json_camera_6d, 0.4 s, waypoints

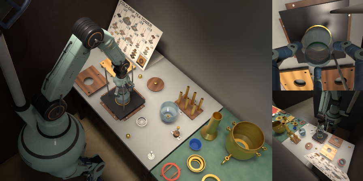R -82 -3 1703, -1 56 83, -100 2 -2, 70, tips 0 -43 146, 38 22 146, -37 22 146. Base. Camera 2256, 1 -56 -83
{"arm": {"position": [-0.082, -0.003, 1.703], "rotation": [0.032, 0.831, -0.555, -0.999, 0.022, -0.024], "gripper": 0.070, "thumb": [0.000, -0.043, 0.146], "index": [0.038, 0.022, 0.146], "middle": [-0.037, 0.022, 0.146]}, "base": [0.000, 0.000, 0.000]}

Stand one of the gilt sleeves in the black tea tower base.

{"arm": {"position": [-0.081, -0.087, 1.578], "rotation": [0.032, 0.831, -0.555, -0.999, 0.023, -0.023], "gripper": 0.071, "thumb": [0.000, -0.043, 0.146], "index": [0.038, 0.022, 0.146], "middle": [-0.038, 0.022, 0.146]}, "base": [0.000, 0.000, 0.000]}
